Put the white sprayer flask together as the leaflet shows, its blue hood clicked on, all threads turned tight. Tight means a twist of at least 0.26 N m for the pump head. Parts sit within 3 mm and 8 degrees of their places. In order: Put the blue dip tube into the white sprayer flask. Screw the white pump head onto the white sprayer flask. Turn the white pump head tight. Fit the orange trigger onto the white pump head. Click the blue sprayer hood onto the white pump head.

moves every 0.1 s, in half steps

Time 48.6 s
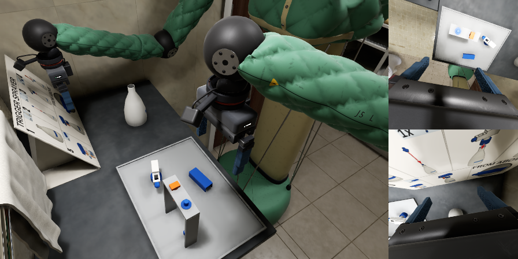C543 R397629421500600500443500582110e474617512 L517592336500600500443500582110e637558300

R500498503 L500496503500500500460
R513498490493510499500 L494508498500500500460
R531500471482526501500 L482528491500500500460
R556506452472544500500 L468552482500500500460
R583510438463560499500 L457572474500500500472
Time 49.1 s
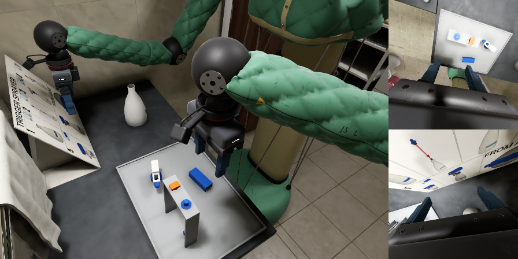C543 R403629415499599488459510591110e483623508 L514599334500600501443500582060e634561301

R600514439463568499500 L452578470
R610518452470570499500 L456572472
R614524473482570503500 L464558481
R612528497497566510500 L473538489
R605532522509560517500 L484520495
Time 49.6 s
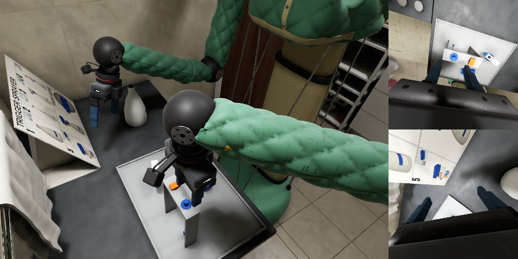C543 R435636405479594475524530592110e525638499 L503617326501600501443500582050e627569304

R594534542521554525500 L493508499
R579532555530546529500
R561530561536536531500
R547528566541528532500e521508545
R537524566541524532500e516506538
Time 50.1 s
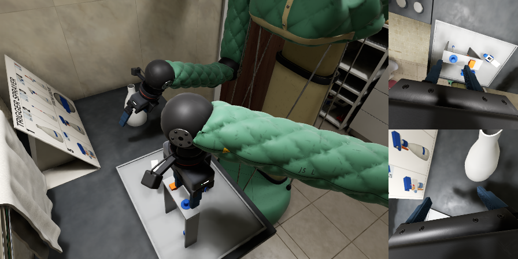C543 R452644418452587510549517585110e546642509 L502618326500600500444500583050e626570305

R529522566542522534500e545502511 L500496503
R528522568545520533500e582500486
R524514560542514528500e580496480
R517512549535512523500e559496483
R507506533523508516500e528496487
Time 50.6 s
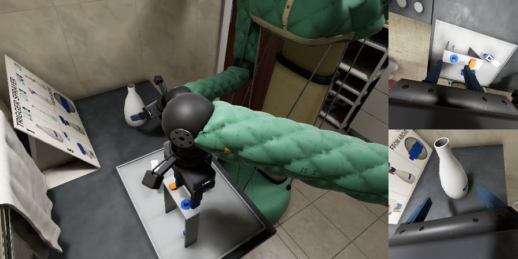C543 R459649434435559548561502580110e563642511 L503618326500600500444500583050e626569305

R502504517512502507500e509498489
hold
hold
hold
hold
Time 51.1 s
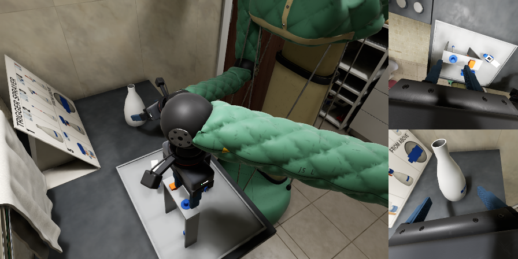C543 R458649436434556550561500580110e565642511 L502618326500600500444500583050e626570305

hold
R502496504 L502494504
R501496506 L502494507
L501494506
hold
hold
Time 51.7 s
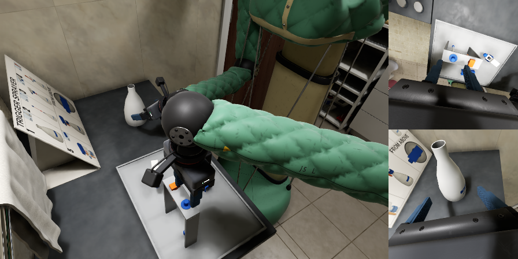C543 R459649436434556550561500580110e566642511 L502617326500600500443500583050e626569305

R484512513 L502506501
R468526523 L500518500
R457534532 L499526502
R454536535 L498528503
R459534536e470502515 L500524503
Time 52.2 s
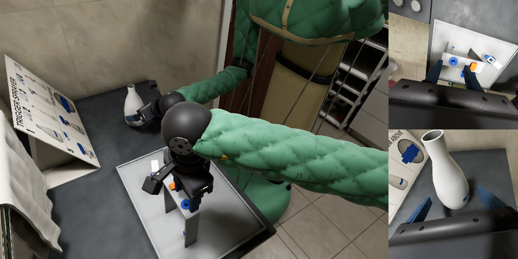C543 R451655441434556551561500579110e562643514 L502622326500600501444500583050e626571306

R466526529e473502512 L502520504
R477516523e478502505 L503512502
R488510511 L502506501
hold
hold
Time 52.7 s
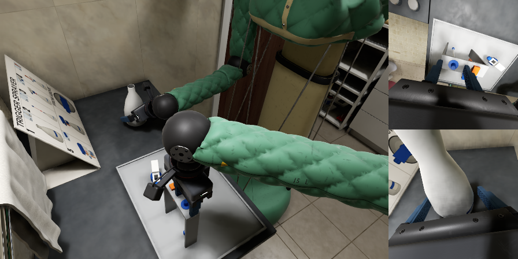C543 R444661446434556550561500580110e558643518 L502627326500600500444500583050e626573306

R500498503500500500460 L500496503499500502460
R500498503500500500460 L500496503499500502460
R500498503500500500460 L500496503500500500460
R500498503500500500460
R500498503500500500490 L500496503498500499471
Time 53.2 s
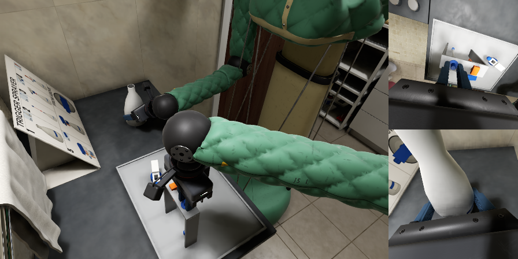C543 R444661446434556550561500580082e558643518 L502627326500600500444500583018e626573306

R500498503500500500490
R500498503500500500490 L500496503500500500500
hold
hold
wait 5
L499498504
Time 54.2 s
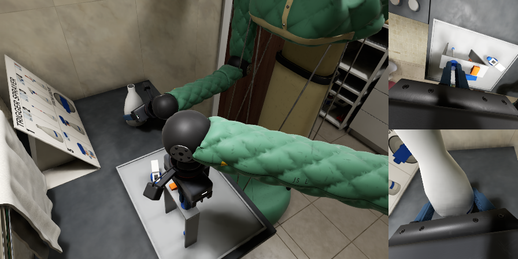C543 R444661446434556550561500580082e558643518 L502627326500600500444500583011e626573306

hold
hold
hold
L500468503
R500496503500496500500 L500436503
R500496503498492499500 L500406503e488466483
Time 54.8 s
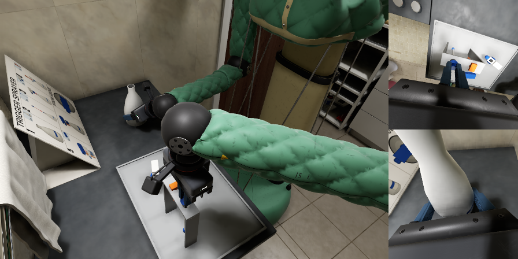C543 R444661446434556550560500580082e558643518 L502622326500600500444500583011e626571305

R500496503498490499500 L502392504
R500496500500486500500 L500386503
R500498500499484502500 L499400504
R499498502499482502500 L500412503
R499500502500482500500 L499420504e482470488
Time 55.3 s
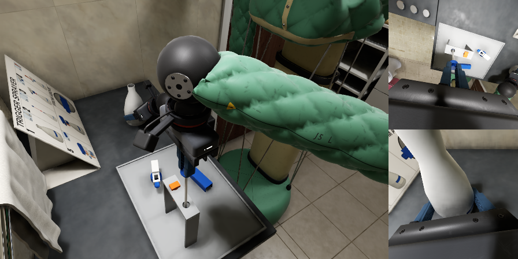C543 R444661446428556540549500587082e558644525 L502594326500600500444500583011e623562301

R500498500500482500500 L494420513e478450480
R500496500500482500500 L489418530e469432475
R500498503500486500500 L475430560e447448483
R500498503500488500500 L462446590e420478498
R500500503500490500500 L451468609e408476501
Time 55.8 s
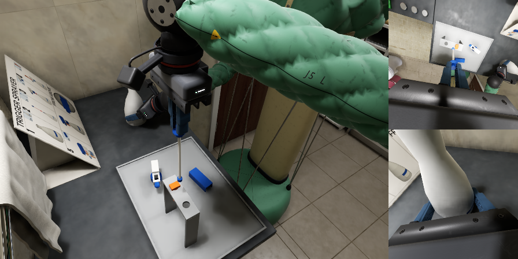C543 R444661446423556530536500593082e557643534 L497575338500600500444500583011e611549297

R499502502 L444480622e402456498
R500502500498498499500 L446490623e396466509
R502500501 L447496624e391474518
L445500627e385488529
R502500501500500500500 L444500624e385504539
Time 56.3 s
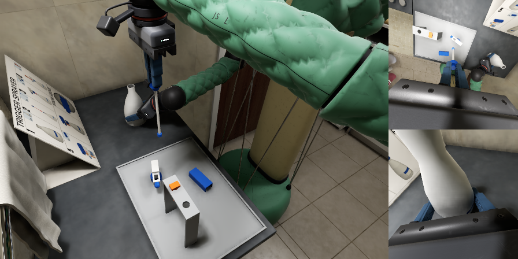C543 R444661445422556527533500594082e557643535 L481573370500600500443500582011e582541300

L443500629e380482542
L445500627e384478546
L446498626e388498557
L446500626e390514568
L443500626e388510577
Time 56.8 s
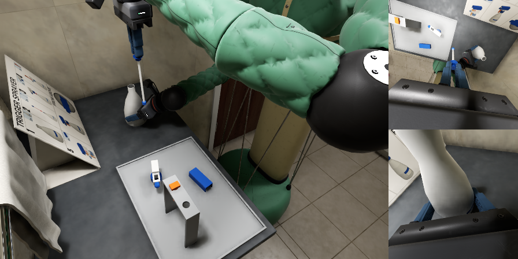C543 R444661445422556527533500594082e557643535 L466574404501600500444500583011e550539314

L444500624
L445500627
L446502626
L451516612
L461530591e442512569
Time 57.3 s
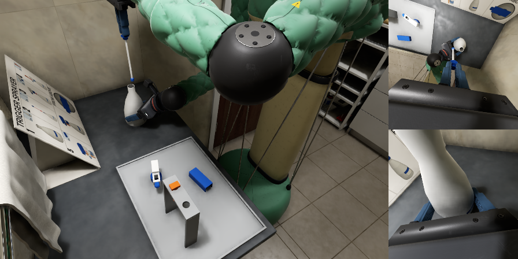C543 R444661445422556527533500594082e557643535 L452576434501600500444501583011e524542337

L477538558e468518546
L490538525
L502528504
L504510498
hold
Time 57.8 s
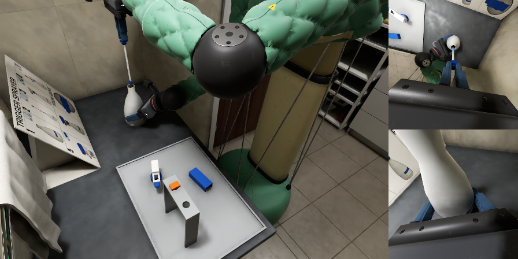C543 R444661445422556527533500594082e557643535 L447585445500600500444500583011e520545344

hold
hold
hold
L502496497
L504496495
hold
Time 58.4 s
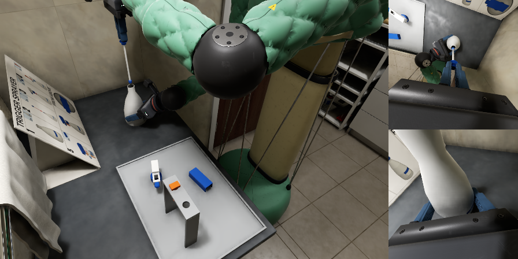C543 R444661445422556527533500594082e557643535 L447585444500600500444500583011e520545344

L504498498
hold
hold
L503516502
L502536504
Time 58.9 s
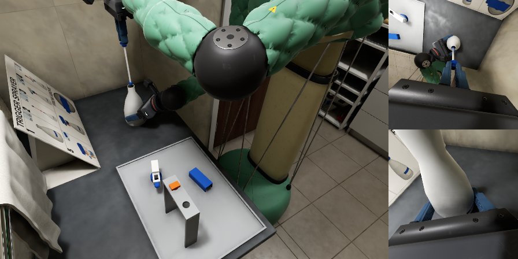C543 R444661445422556527533500594082e557643535 L447588445500600500444500583011e520546344

L502558501
L503576500
L503592500e515544504
L503600500e515546507
L504598498e517548508
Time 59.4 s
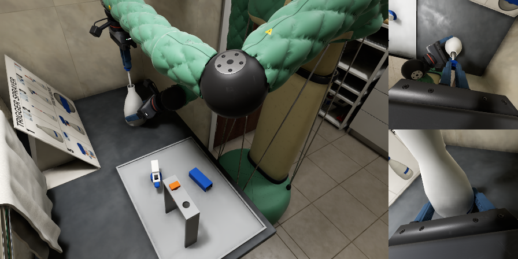C543 R444661445422556527533500594082e557643535 L447611445501600500444500583011e523557346

L506588499e515544510
L504572498e511532509
L503552500e508526509
L502530501
L503518500500500500539
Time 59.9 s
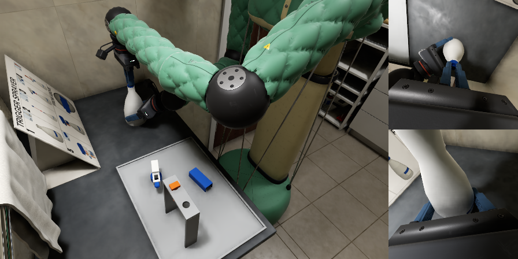C543 R444661445422556527533500594082e557643535 L447627445500600500444500583011e526565347

L503506500
hold
hold
hold
hold
hold
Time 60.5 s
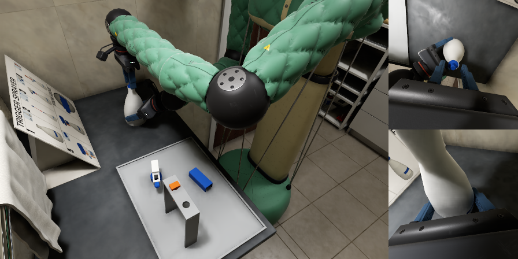C543 R444661445422556527533500594082e557643535 L447628444500600500444500583048e526565348

hold
hold
hold
L506472492500498500500
L513452477500494500500
L525456443499482502500
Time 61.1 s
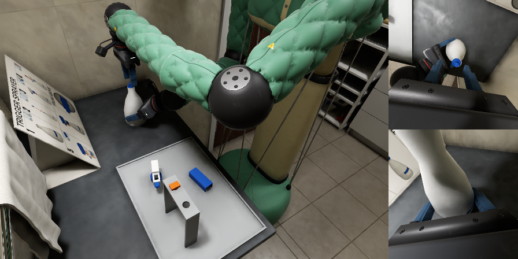C543 R444661445422556527533500594082e557643535 L448622441500600500441500580050e527564345

L538472407500466500500e562492429
L549488381500452500500e583500418
L553502376500446500500e594510421
L553512376500442500500e601516427
L552516373500440500500e606512431
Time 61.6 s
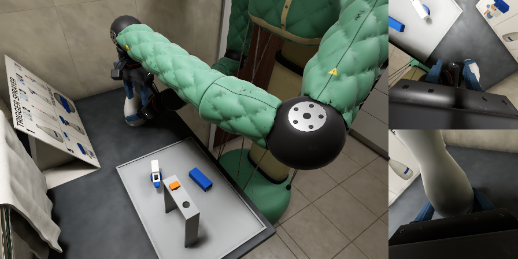C543 R444661445422556527533500594082e557643535 L461621409500600500410500544050e550564325

L551522375500442500500e607510439
L552532380500442500500e604514450
L549544381498440499500e602516459
L545556392498444499500e592520471
L536568413500454500500e574524485
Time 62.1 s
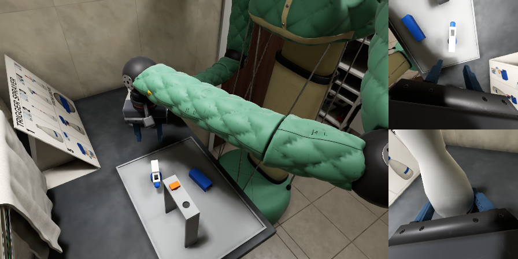C543 R444661445422556527533500594082e557643535 L473631380500600500400500496050e578568312

L526576442500466500500e551528497
L514568470498480499500e523528506
L505552491497492500500e508522509
L500526500
hold
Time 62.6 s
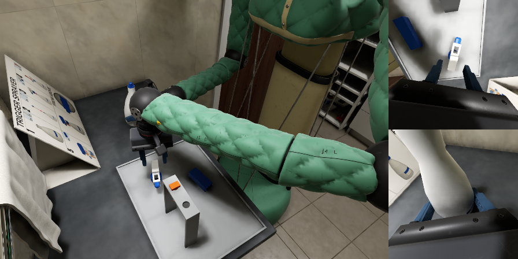C543 R444661445422556527533500594082e557643535 L477647371500600500402500479050e586573312

L502498501500500500500
L502496501
L500500503
L501516506
L501536506500498500500
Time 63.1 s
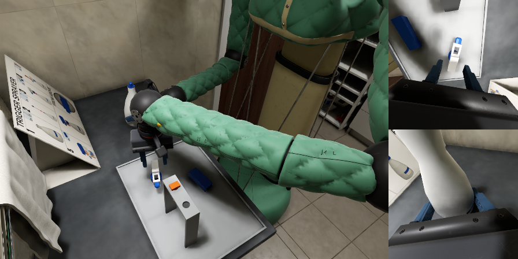C543 R444661445422556527533500594082e557643535 L477650371500600500402500479050e586574313

L499544504
L500540503
L502528504
L500516503
hold
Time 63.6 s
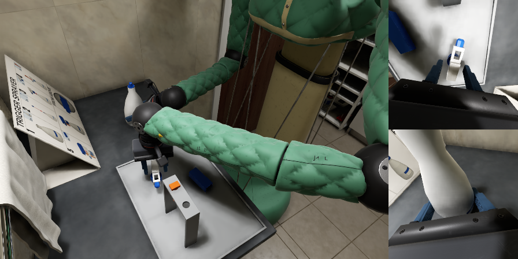C543 R444661445422556527533500594082e557643535 L477659371500600500402500478050e586579315

hold
L500496503499500502460
L502498501500500500460
L502498501500500500460
L500496503500500500460e493494499
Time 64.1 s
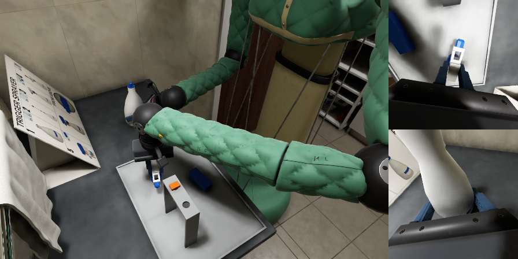C543 R444661445422556527533500594082e557643535 L477659371500600500402500478024e587579315

L500496503500500500476
hold
hold
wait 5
L498498506
hold
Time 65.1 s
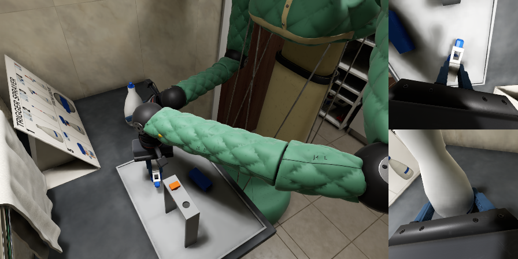C543 R444661445422556527533500594082e557643535 L476659372500600500402500478021e586578315

hold
hold
L501468506500504500500
L497436513500512500500
L488408531500536500500
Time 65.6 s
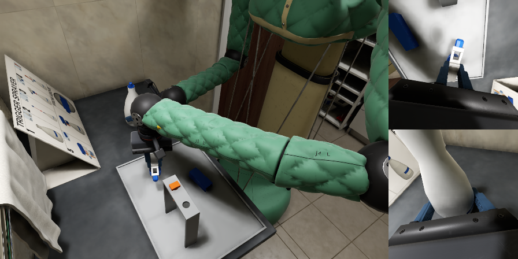C543 R444661445422556527533500594082e557643535 L476650373500600500401500485021e585576314

L479396555498562499500e443450491
L469392578498584499500e420442498
L464402594500596500500e407446511
L462416603501598498500e401452521
L458420607500600500500e395452532
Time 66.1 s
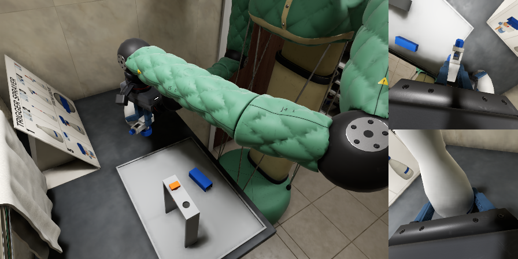C543 R444661445422556527533500594082e557643535 L468627393500600500417500556021e565562314

L458428610500598500500e395458542
L456430616500600500500e390454551
L455438618500600500500e390454558
L455444618500600500500e394456566
L456458616500594500500e401464572
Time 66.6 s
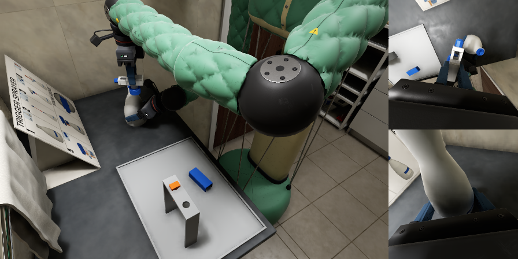C543 R444661445422556527533500594082e557643535 L455610423500600500496500600021e536549328

L457472612500584500500e410472577
L466502591500562500500e434492567
L476528568500538500500
L491546534502516501500
L498542512
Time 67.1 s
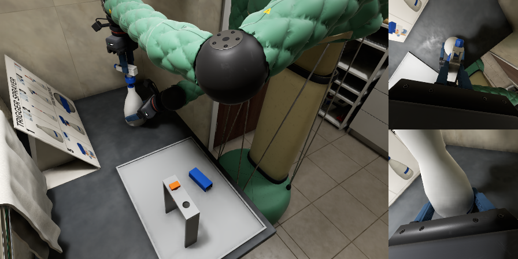C543 R444661445422556527533500595082e557643535 L447613445501600500544500590021e521548344

L502526497
L502506497500500500500
L503498500
hold
hold
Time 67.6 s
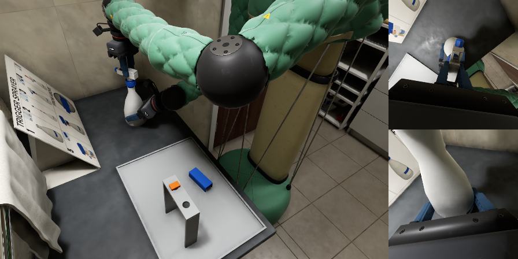C543 R444661445422556527533500594082e557643535 L447616445500600500545500590021e521550344

hold
L504498498
L505498497
hold
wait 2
L500500500
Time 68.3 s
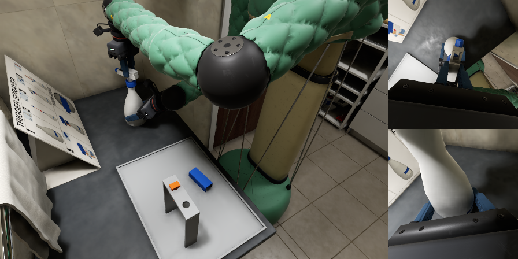C543 R444661445422556527533500594082e557643535 L447617444500600500544500590021e521550344

L497504500
L499510502
L500512503
L502506501
L503506500
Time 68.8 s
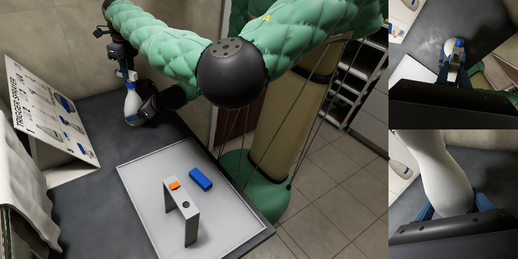C543 R444661445422556527533501594082e557643535 L446618444500600500544500590021e521551345

hold
hold
L503498500
L503490500
hold
L502492501
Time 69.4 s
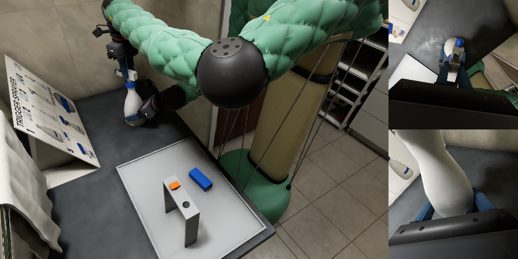C543 R444661445422556527533500594082e557643535 L446618444500600500544500590021e521551344

L502502501
L502510501
L503510502
hold
hold
